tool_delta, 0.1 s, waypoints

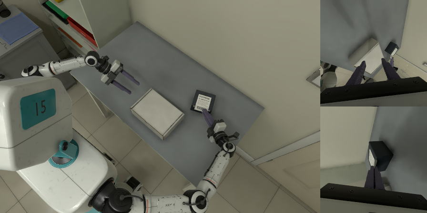R 251 1044 463, -29 31 91, -13 93 -36, 2. L -149 968 577, 71 66 -25, 69 -57 45, 61. Base. Camera 1932, 0 90 43, 100 0 0

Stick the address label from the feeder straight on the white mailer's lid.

R500499500500499501498 L500500500501500500500 B500500500
